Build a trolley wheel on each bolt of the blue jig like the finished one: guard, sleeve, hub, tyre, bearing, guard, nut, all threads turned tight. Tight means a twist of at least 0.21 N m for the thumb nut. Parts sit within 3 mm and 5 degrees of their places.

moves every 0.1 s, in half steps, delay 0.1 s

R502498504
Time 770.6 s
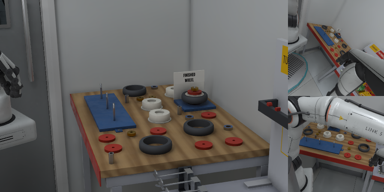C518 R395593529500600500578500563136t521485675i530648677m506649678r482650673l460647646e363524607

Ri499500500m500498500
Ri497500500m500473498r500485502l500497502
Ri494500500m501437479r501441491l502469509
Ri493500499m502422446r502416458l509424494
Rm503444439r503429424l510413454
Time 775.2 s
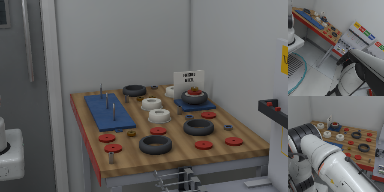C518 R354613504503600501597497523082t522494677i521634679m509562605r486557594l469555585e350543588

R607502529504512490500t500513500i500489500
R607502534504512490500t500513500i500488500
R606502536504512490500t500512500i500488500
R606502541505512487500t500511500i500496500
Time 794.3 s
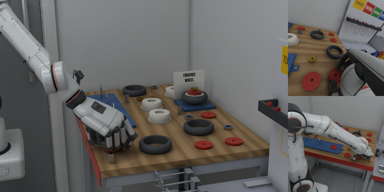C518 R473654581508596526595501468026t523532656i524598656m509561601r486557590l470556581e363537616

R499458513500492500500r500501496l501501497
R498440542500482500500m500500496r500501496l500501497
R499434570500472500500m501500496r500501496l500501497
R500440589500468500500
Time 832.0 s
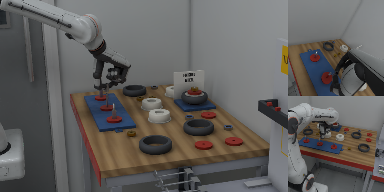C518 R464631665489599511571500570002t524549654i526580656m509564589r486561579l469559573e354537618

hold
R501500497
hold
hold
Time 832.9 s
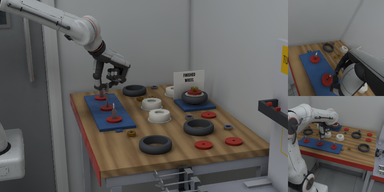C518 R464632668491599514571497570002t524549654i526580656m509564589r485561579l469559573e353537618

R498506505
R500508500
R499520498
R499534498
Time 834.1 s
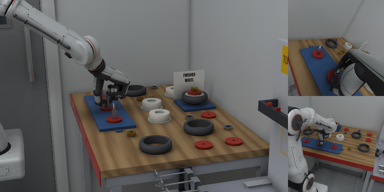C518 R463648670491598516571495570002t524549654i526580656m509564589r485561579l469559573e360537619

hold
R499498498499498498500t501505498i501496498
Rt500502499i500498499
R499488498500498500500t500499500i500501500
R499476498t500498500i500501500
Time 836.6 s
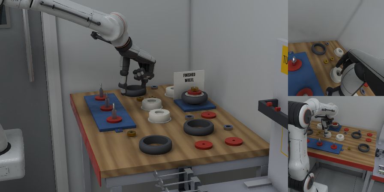C518 R490633677495600505569499573056t522514676i521621678m509562605r486557593l470555585e376539623

R569530519494498492500
R551522513495500493500
R531512507498500494500
R512502504
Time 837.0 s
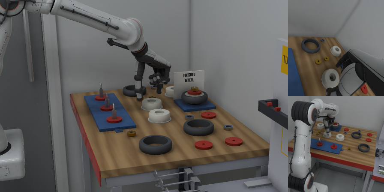C518 R504639680498600500568501573058t522512677i521621678m509562605r486557594l470555585e391543627

hold
hold
R499498498
R499500498
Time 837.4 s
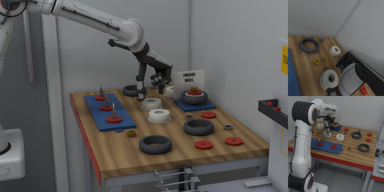C518 R505640681500600500568500573058t522512677i521621678m509562605r486557594l470555585e392544627

R498508496
R497518497
R497528497
R498532496
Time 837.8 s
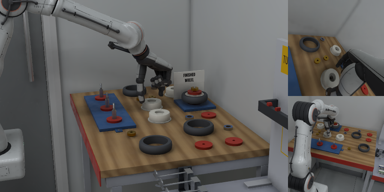C518 R505643680500600500568500573058t522512677i521621678m509562605r486557594l470555585e393544627

R499526498500502500500
R499518498
R497506499
hold
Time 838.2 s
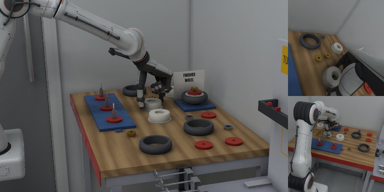C518 R505648680499600500569500573058t522512677i521621678m509562605r486557594l470555585e394545628

hold
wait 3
R497496499
hold
hold
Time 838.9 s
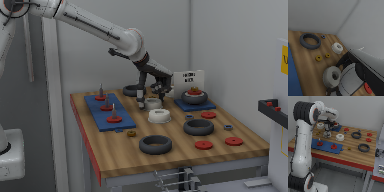C518 R505648680500600500569500573058t522512677i521621678m509562605r486557594l470555585e394545628

hold
Rt499503500i500496500
Rt499505500i500494500
Ri500494500
Rt500504500i500494499
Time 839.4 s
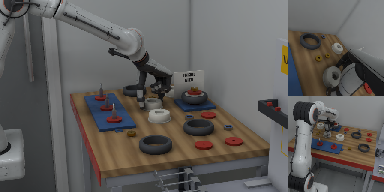C518 R505648680500600500568500573053t521515677i521616678m509562605r486557594l470555585e394544628

Rt500504500i500495495
Rt500504499i500494491
Rt500503498i500500501
Rt500505500i500496503m500500499r500500499l500500499
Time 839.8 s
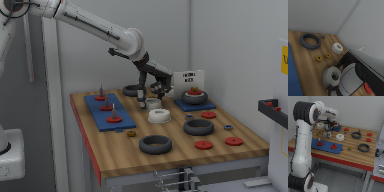C518 R505648680500600500568500573047t521518676i521611671m509562605r486557594l470555585e394545628

Rt501510500i501490503m500500496r500500496l501500496
Rt501513500i502484498m500500495l501501496
R497496499t501514499m500500495r500500496l501501496
R495478498t501515499i502485495m500500496r500500496l501501496
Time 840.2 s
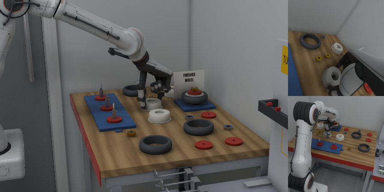C518 R505648680500600500569500573045t521520676i521610676m509562601r486557590l470556581e394544628

R486456497499498498500m500500496r500500496
R462432492i501487495m500500496r500501496l501501497
R436422487500496500500m500500496r499501496l500501497
R417424483501494502500m500500496r499501496l500501497
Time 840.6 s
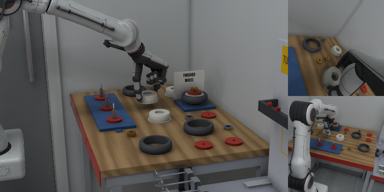C518 R500637679501600500568499574045t522519677i522609673m509562596r487557585l470557577e388542626

R407438480t500516498i501488498m501500496r499501496l500501497
R403454480499496503500m501501496l500501497
R405470481499494503500
R427492485m500502498r500502499l500501498
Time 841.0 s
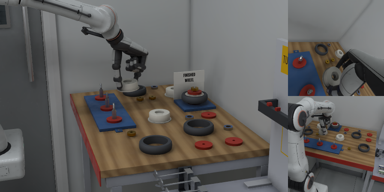C518 R480626675502600500565499576045t521520677i521609673m510563591r486558581l469559573e368537621

R457508490
R481510495
Rr499502499
hold
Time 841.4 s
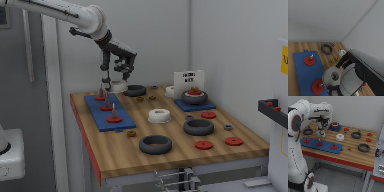C518 R472626673501600500564499577046t521520677i521609673m509564589r486560580l469560572e358537618

hold
R488500498497498503500
R479500496492498508500
R472500494487500510500
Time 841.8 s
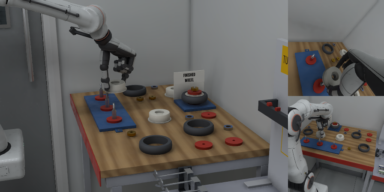C518 R470627673499600498563502577046t521520677i521609673m509564589r485561579l469560572e358537618

R469504493485502511500
R474516494489500509500
R481528495492500508500
R490532498
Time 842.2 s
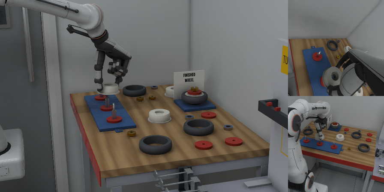C518 R464629671492599489563513576046t521520677i521609673m509564589r485561579l469560572e357537618

R497528499
R499520498
R499512498
R496506495
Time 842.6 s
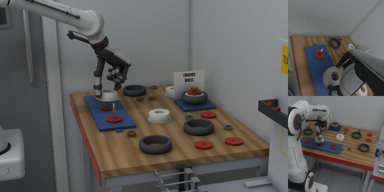C518 R463635671490599488563515576046t521520677i521609673m509564589r485561579l469560572e359537619

R492502492501500497500
R492502492506500493500
R495500493511500491500
R498504494511500491500
